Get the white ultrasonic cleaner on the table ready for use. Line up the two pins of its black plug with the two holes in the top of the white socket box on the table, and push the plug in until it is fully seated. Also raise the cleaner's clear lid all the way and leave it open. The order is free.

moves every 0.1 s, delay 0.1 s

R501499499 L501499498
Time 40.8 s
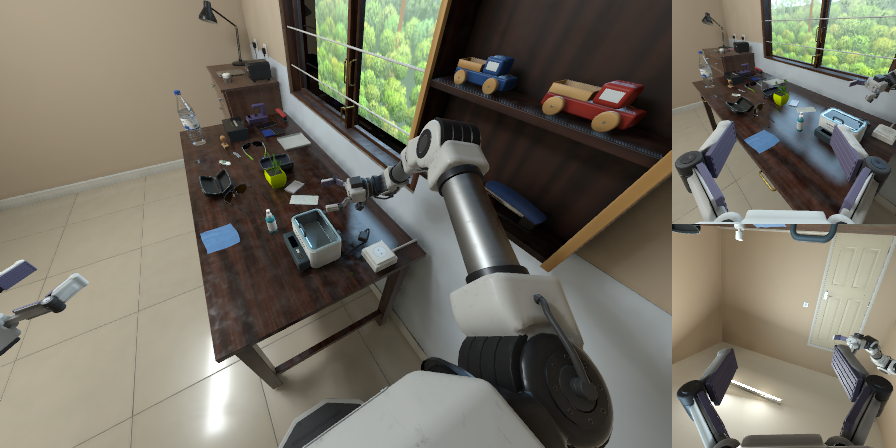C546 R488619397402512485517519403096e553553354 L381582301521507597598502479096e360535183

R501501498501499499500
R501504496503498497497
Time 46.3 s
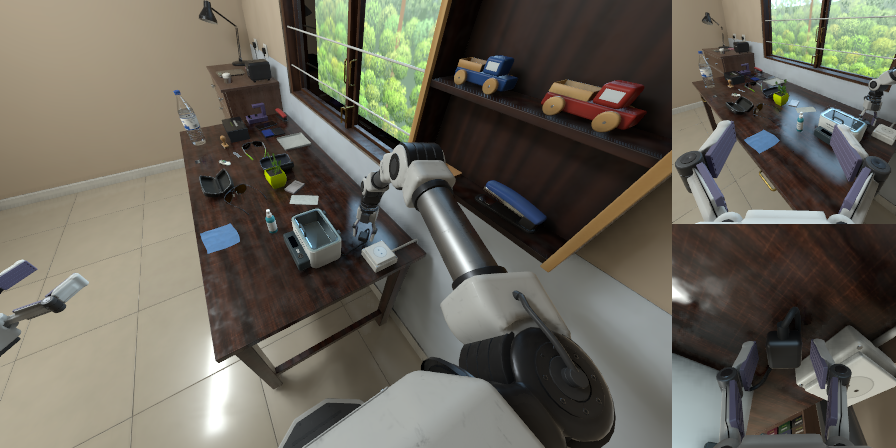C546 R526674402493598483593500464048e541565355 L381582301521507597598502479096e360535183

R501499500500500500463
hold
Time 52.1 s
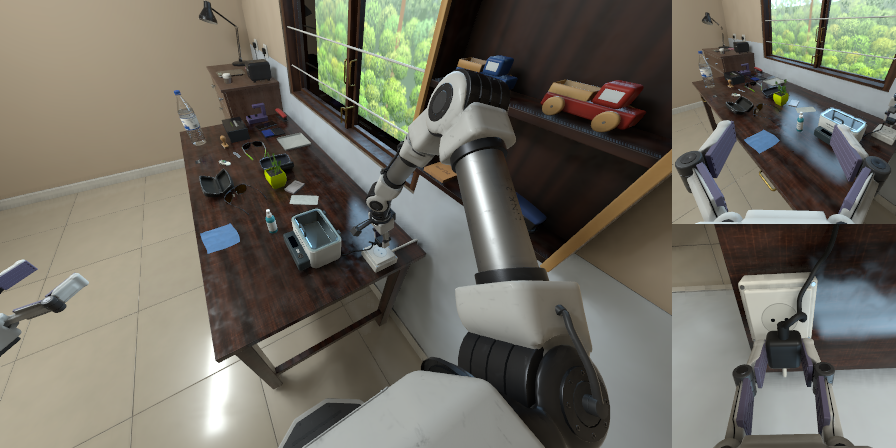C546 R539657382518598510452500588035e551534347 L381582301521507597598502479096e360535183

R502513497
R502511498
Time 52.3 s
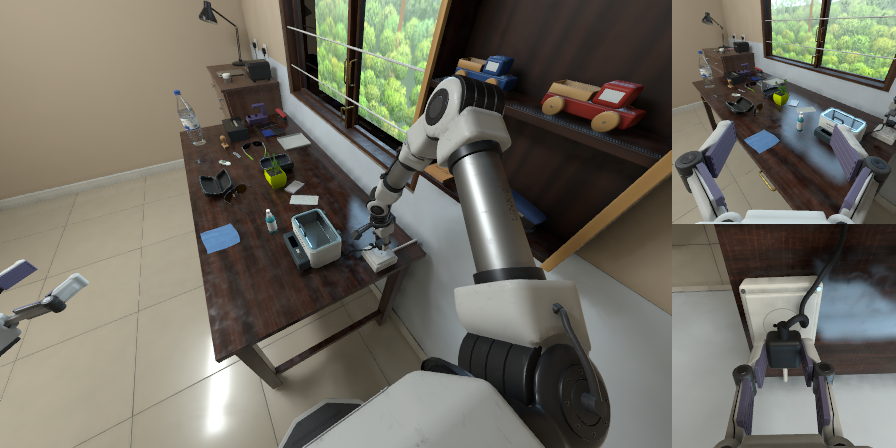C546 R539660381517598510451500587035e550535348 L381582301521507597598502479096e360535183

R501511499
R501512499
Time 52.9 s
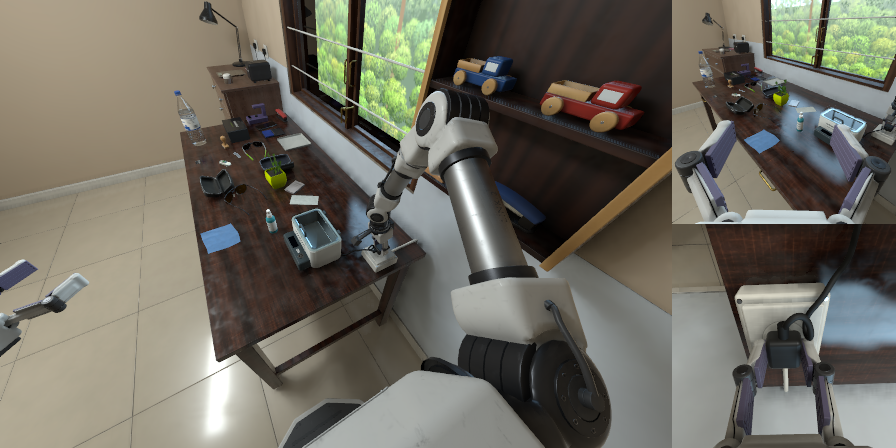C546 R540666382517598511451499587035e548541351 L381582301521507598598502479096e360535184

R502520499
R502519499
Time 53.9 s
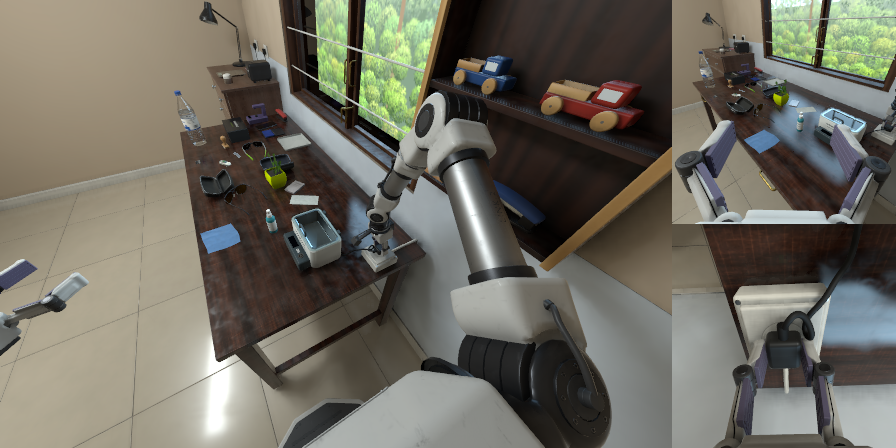C546 R540666382517598510452499588035e548541351 L381582301521507598598502479096e360534184

R501499500 L501500499
R501500500
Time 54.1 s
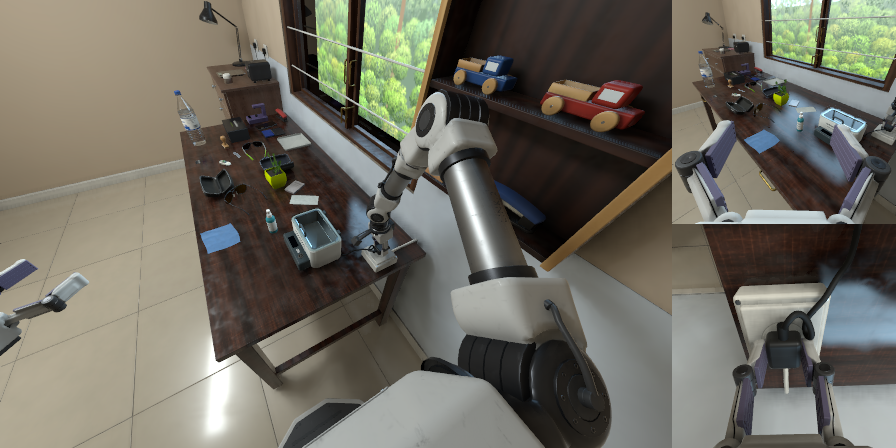C546 R540666381517598510452499588035e549541351 L381582301521507597598502479096e360534184

R501503500
R501506500501500500500
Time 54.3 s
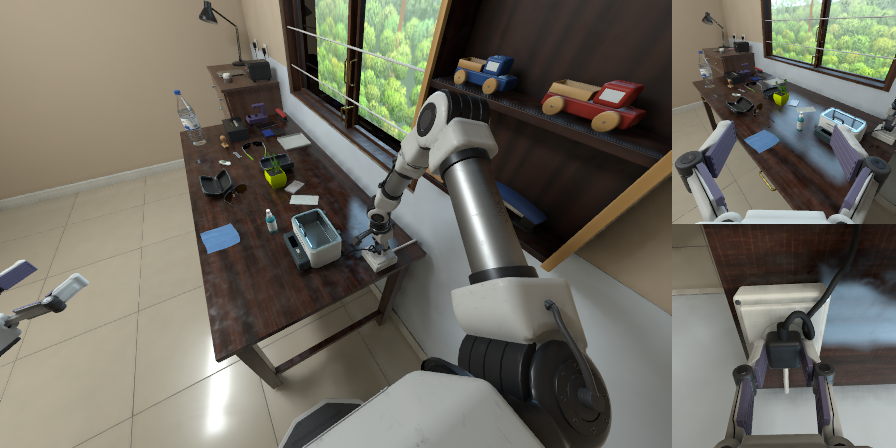C546 R540666381517598510452499588035e549541350 L381582301521507597598502479096e360535183

R501509500
R501511501
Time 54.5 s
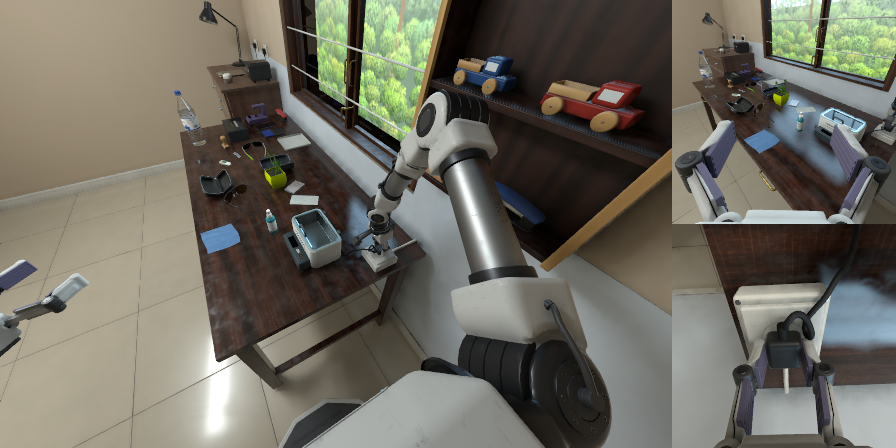C546 R540667382517598511452498587035e549541351 L381582301521507597598502479096e360535184

R501512501
R502513501
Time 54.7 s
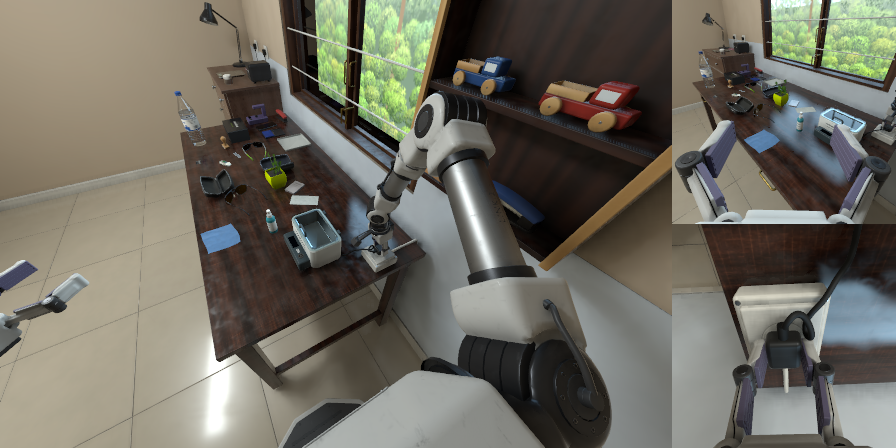C546 R540667382517598512452498587035e548541352 L381582302521507598598502479096e360535185

L502499502
hold
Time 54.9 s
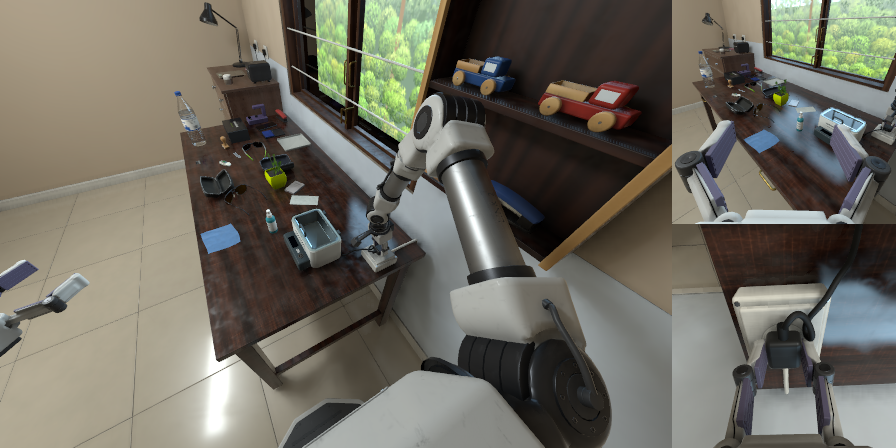C546 R540667382517598511452498588035e548542352 L381582302521507598598502479096e360535185

hold
R502512500499500499500
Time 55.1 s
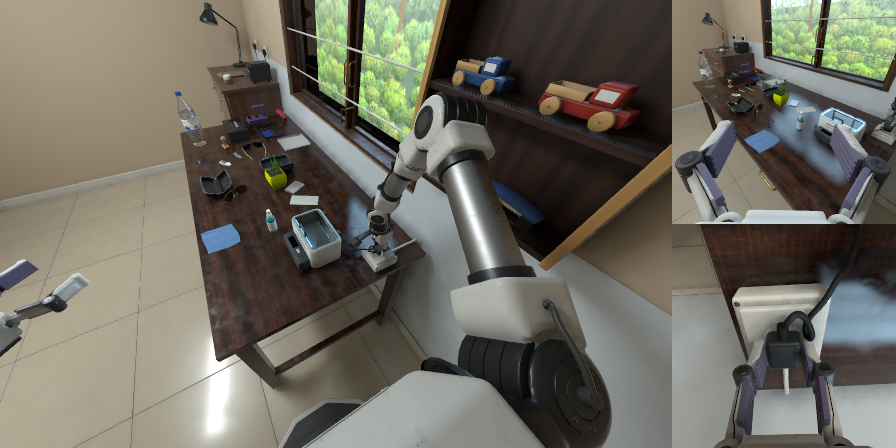C546 R540667382517598512452498588035e548542352 L381582302521507598598502479096e360534185

R502512500498500499500
hold
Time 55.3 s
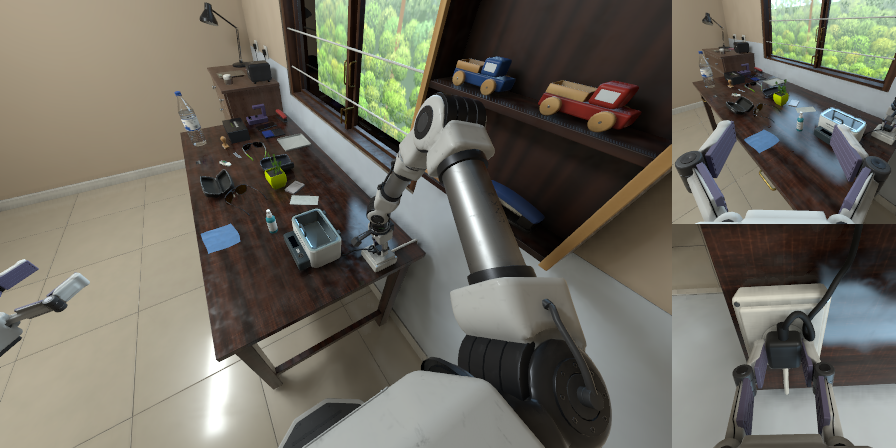C546 R540667382517598511452498588035e548542352 L381582302521507598598502479096e360534185

R502512499
R502512499
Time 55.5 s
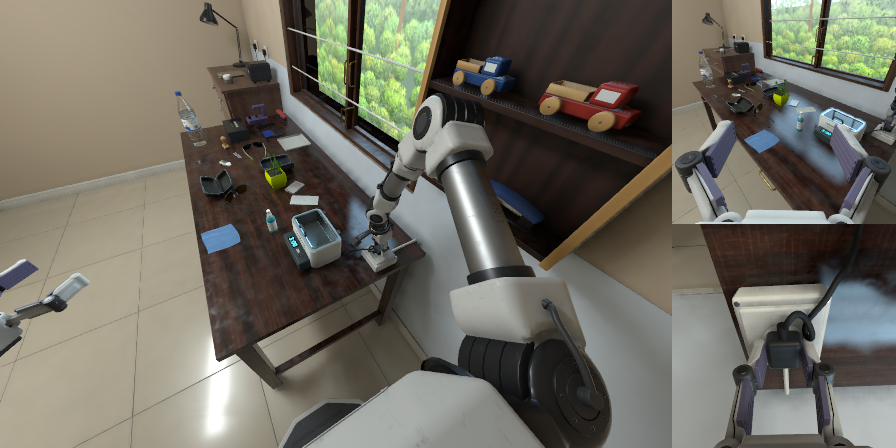C546 R540668382517598510452499588035e548542352 L381582302521507598598502479096e360534185

hold
hold
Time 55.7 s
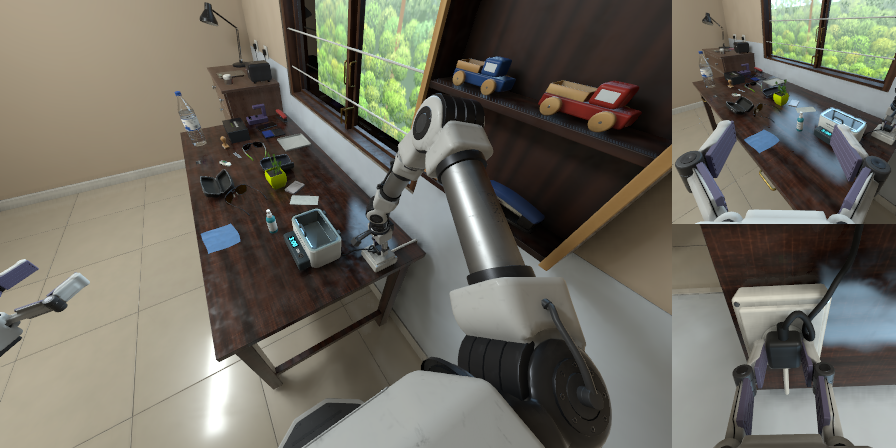C546 R540668382517598511452499588035e548542352 L381582302521507598598502479096e360534185

R502513499498499500500
hold
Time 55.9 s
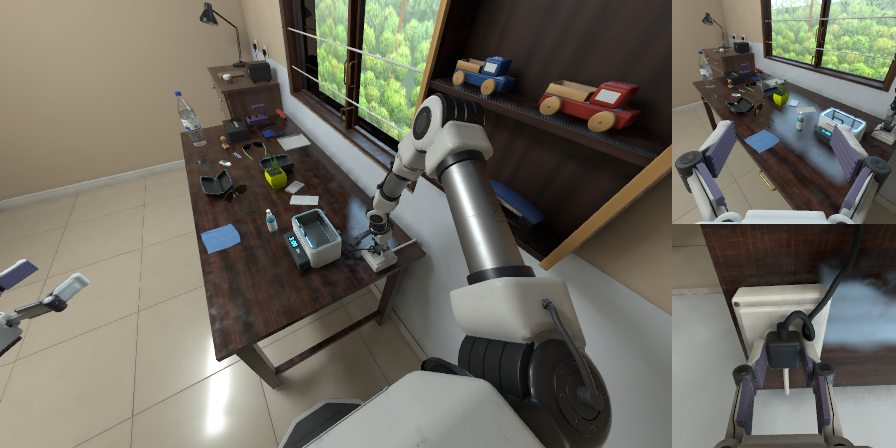C546 R540668382517598511452499588035e548542352 L381582302521507598598502479096e360534185

R502513499498500500500
hold
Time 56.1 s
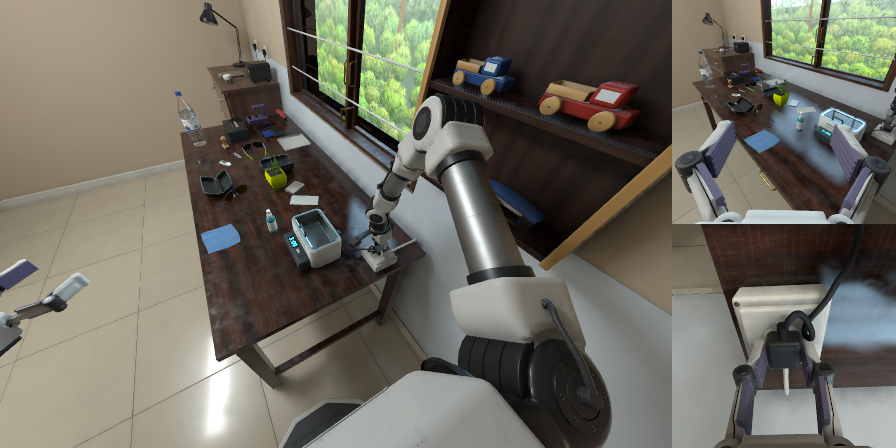C546 R540668383517598510452500588035e548542352 L381582302521507598598502479096e360534185

hold
hold
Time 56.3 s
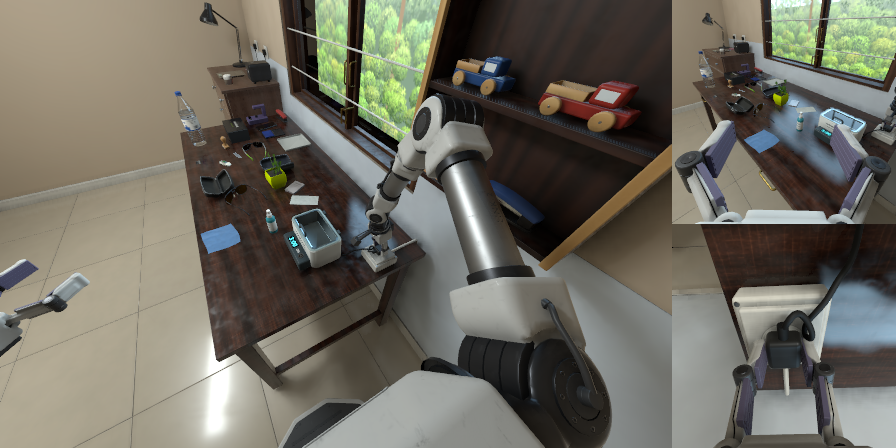C546 R540668383517598510452500588035e547543352 L381582302521507598598502479096e360534185

R502513499
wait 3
R502510499
R502506500500500500500
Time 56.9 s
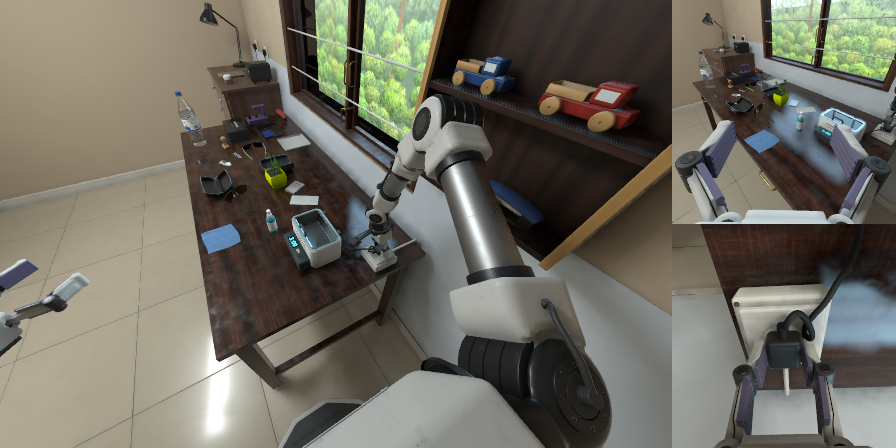C546 R540668383517598510452500588035e547543352 L381582302521507598598502479096e360534185

R501502500
R501498501501500501500
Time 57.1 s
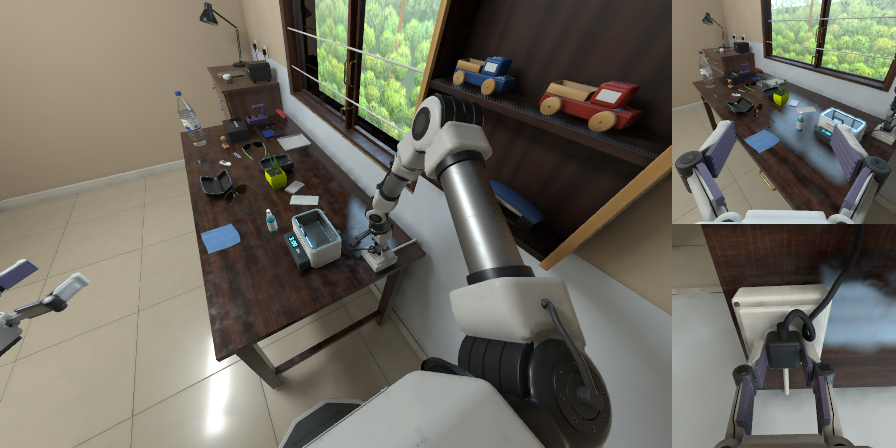C546 R540668382518598510452500588035e547542352 L381582302521507598598502479096e360534185

hold
L501499498
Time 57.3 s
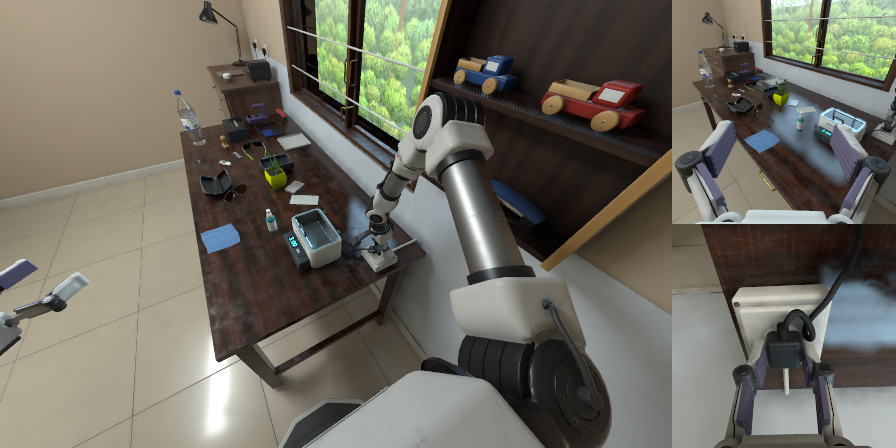C546 R540667381518598510452500588035e548542351 L381582301521507597598502479096e360534184

hold
hold
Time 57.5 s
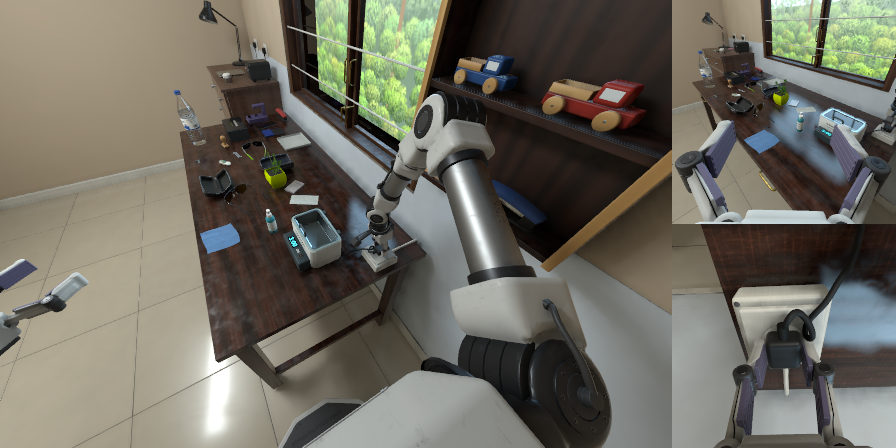C546 R540667381517598510452500587035e548541351 L381582301521507597598502479096e360534183

hold
R501498501501500501521
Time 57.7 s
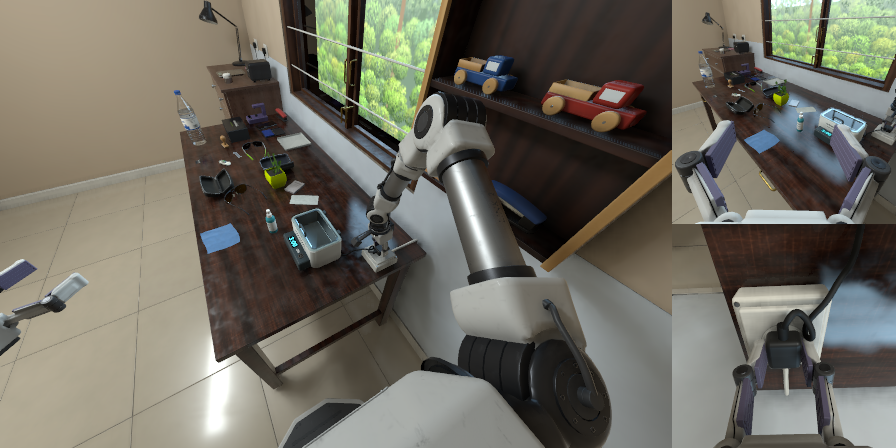C546 R540668381517598510452500587035e548542351 L381582301521507597598502479096e360535183

hold
hold
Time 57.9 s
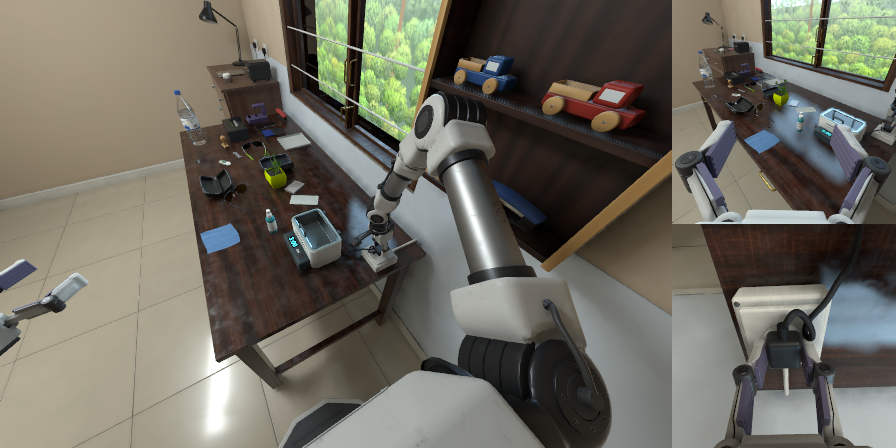C546 R540667381517598510451499587040e548542351 L381582301521507597598502479096e360535183

hold
hold
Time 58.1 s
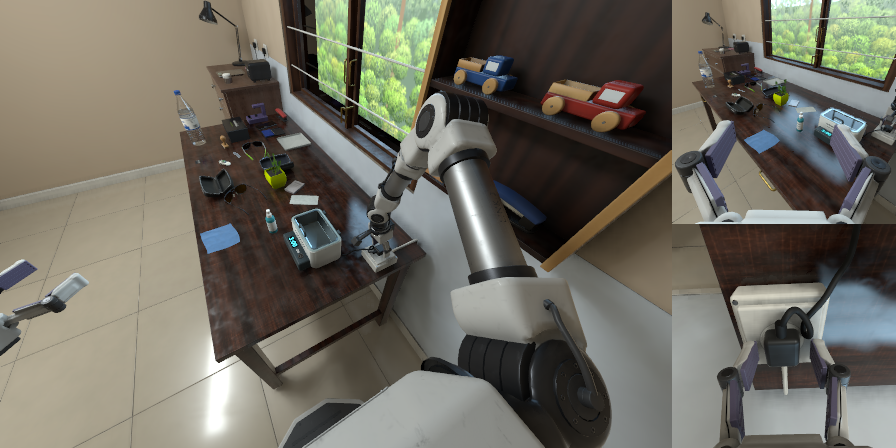C546 R540667382516598511452499587056e548541351 L381582301521507597598502479096e360535183

hold
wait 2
R500491498500503501500
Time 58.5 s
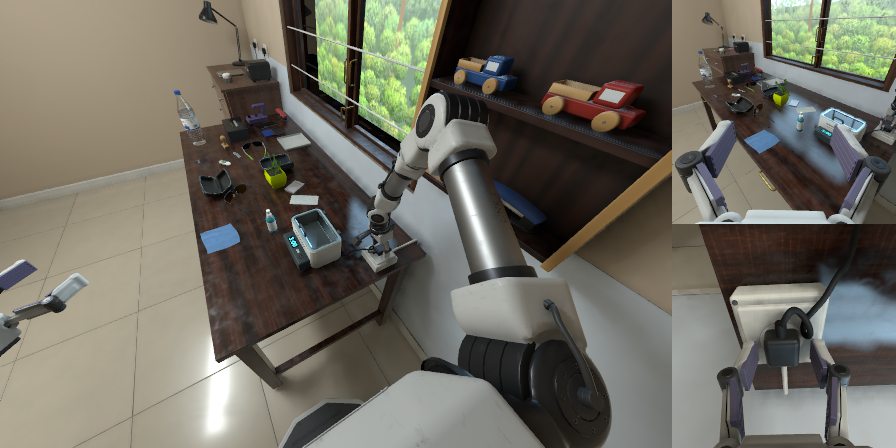C546 R540667382516598511452499587056e549541351 L381582301521507597598502479096e360535183

R499481498500505502500
R498468499499508503500
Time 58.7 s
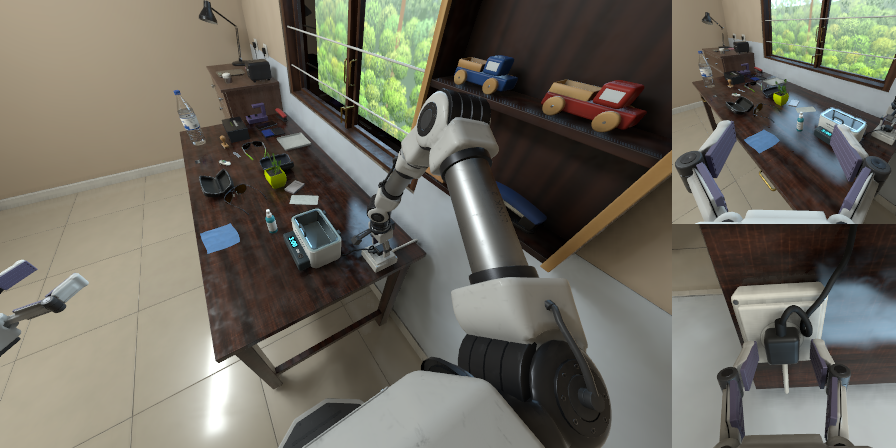C547 R539665381516598510454498589056e549540350 L381582301521507597598502479096e360535183

R496461499498511504500
R492460499497514505500
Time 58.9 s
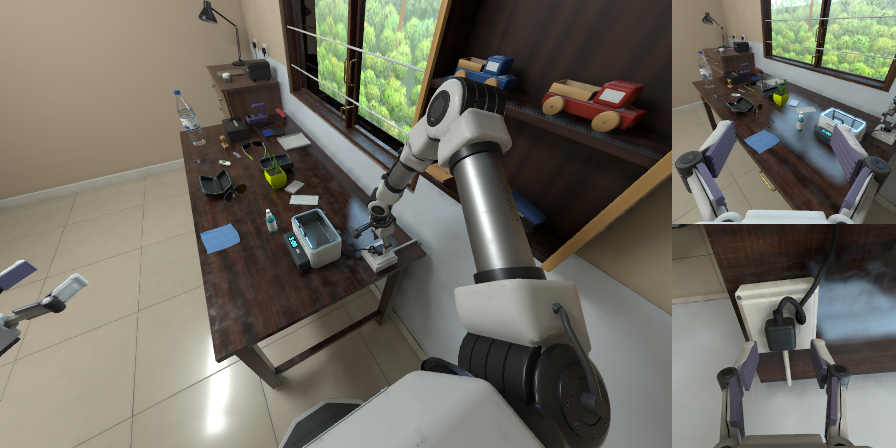C546 R539658382514599509459498591056e551536348 L381582301521507597598502479096e360535183

R488464499497516506497
R483473501496517507500
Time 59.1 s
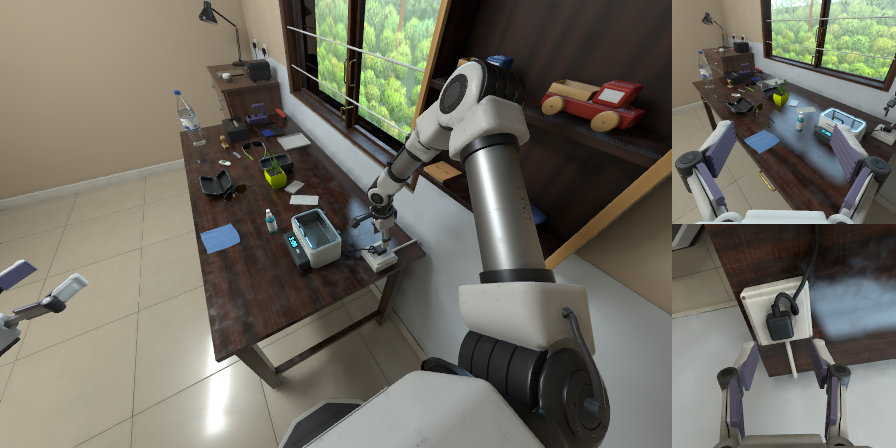C546 R537650382511599506468498595056e554530346 L381582301521507597598502479096e360535183

R478482502496518507495
R474489503496519507500
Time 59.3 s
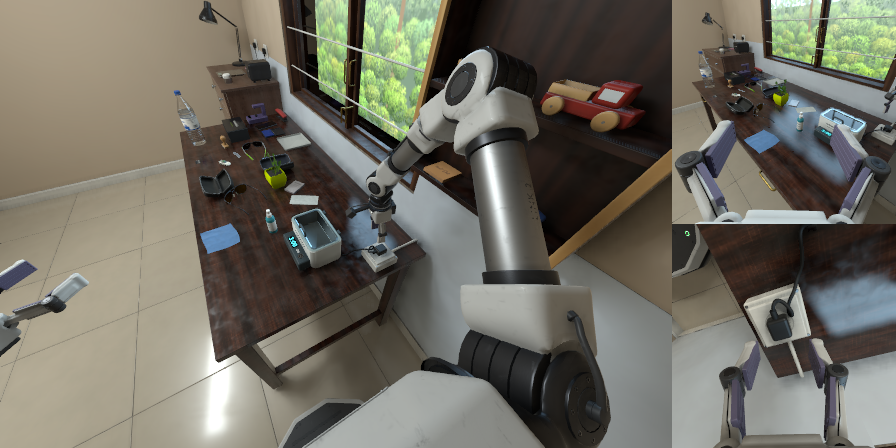C546 R533645382507600502480499598051e554526344 L381582301521507597598502479096e360535183

R472493503497519507500
R471494502497519508500
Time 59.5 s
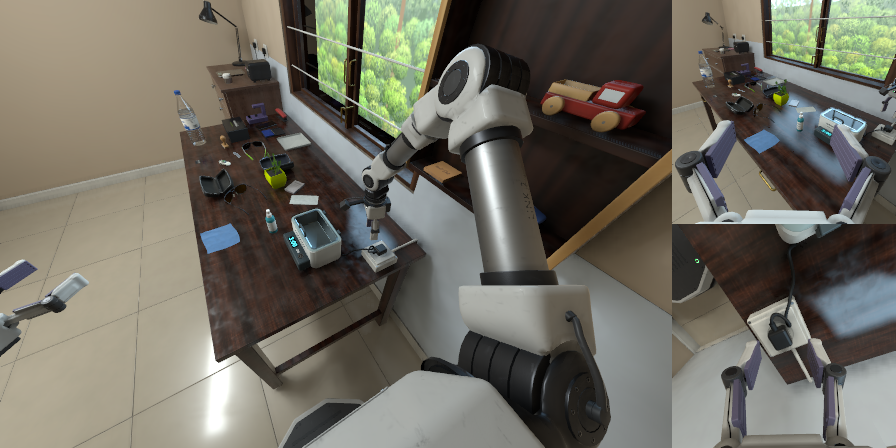C546 R527643383503600499493501600050e551525343 L381582301521507597598502479096e360535183

R472495502497519508496
R472494503497519509500
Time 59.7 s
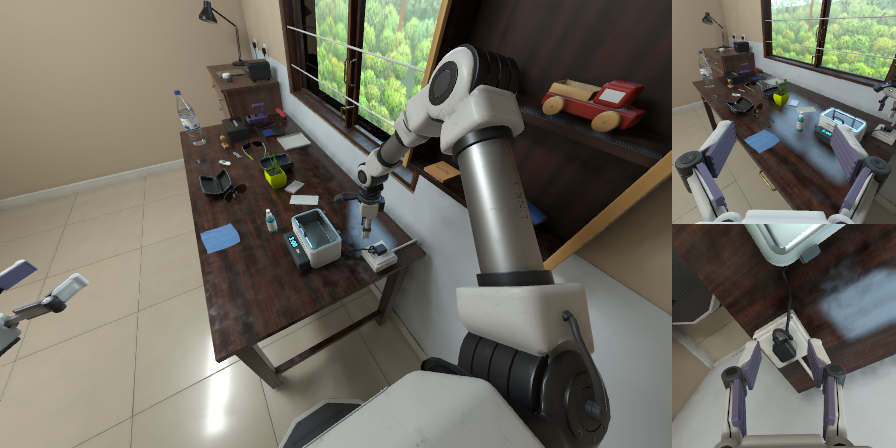C546 R521642383498600497506503600048e548525343 L381582301521507597598502479096e360535183

R472495503497519509500
R472495503496519508497
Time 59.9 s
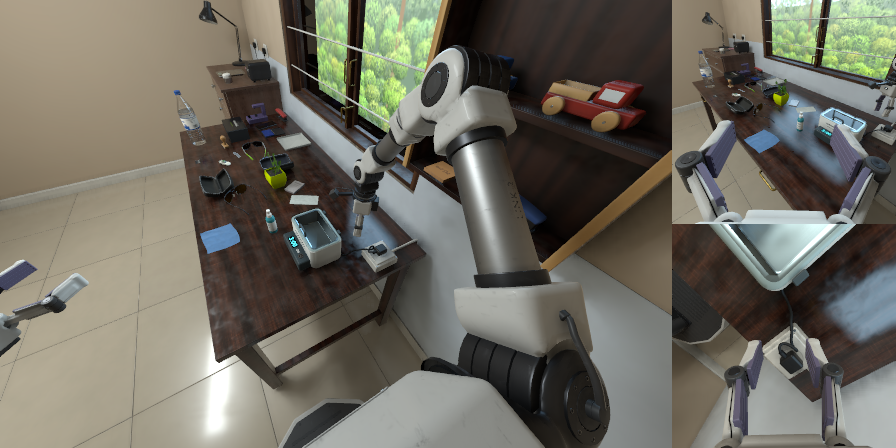C546 R516641384492600496519506598046e545525343 L381582301521507597598502479096e360535183

R471495503496519508495
R471494504497519508500
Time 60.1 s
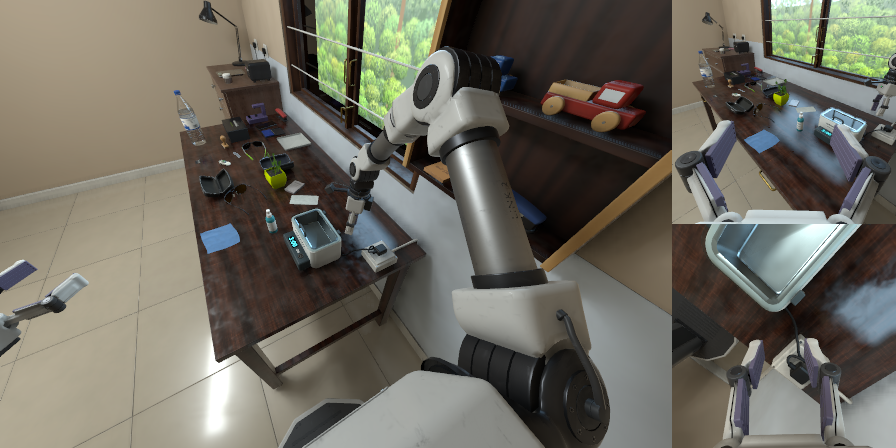C546 R510640384487599494532510594041e542526342 L381582301521507598598502479096e360535183

R472494504497520509500
R472494504497520509500
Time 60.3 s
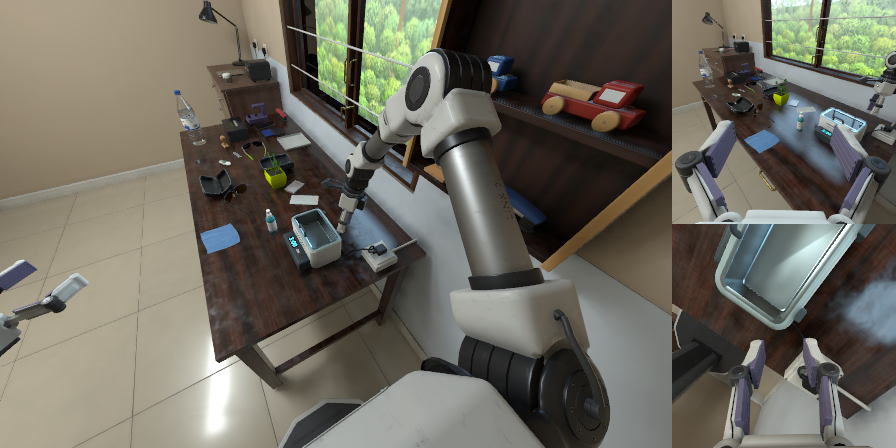C546 R504639385481598495543513589041e539526342 L381582301521507597598502479096e360535183

R472495503497519508496
R472495503497519508500
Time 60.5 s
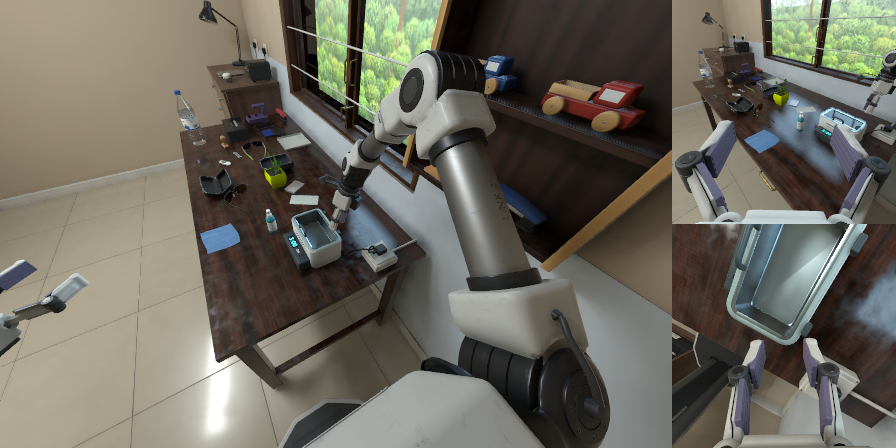C546 R498638386475597495554518582039e536526342 L381582301521507597598502479096e360535183

R472495503497519508497
R472494504497519509500
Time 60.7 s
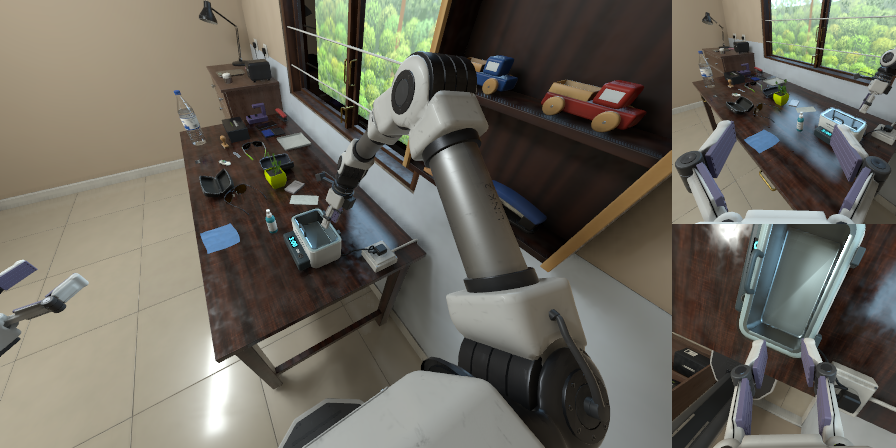C546 R492637387470595497563522574035e533526341 L381582301521507597598502479096e360535183

R472494504497519509500
R473495504497518508500
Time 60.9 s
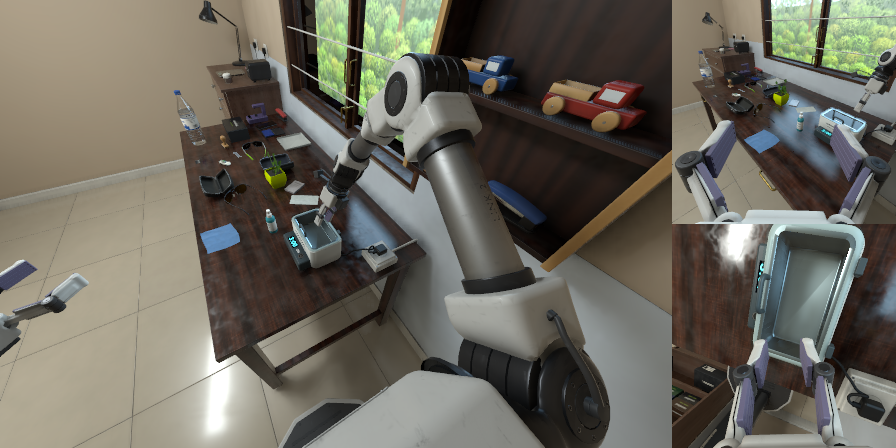C546 R486636387464593499571528565034e531526341 L381582301521507597598502479096e360535183

R476496503497517507500
R482496503498513506500
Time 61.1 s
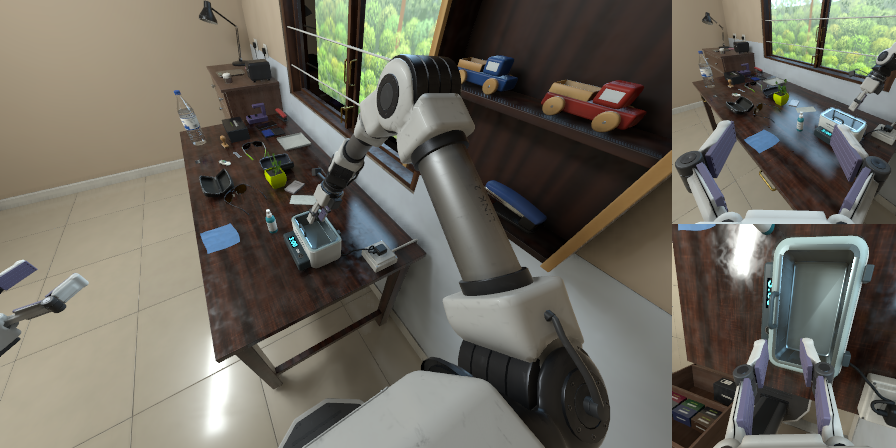C546 R481635388460592502577532555034e528526340 L381582301521507597598502479096e360535183

R488497502499509504497
R494498501499505502500
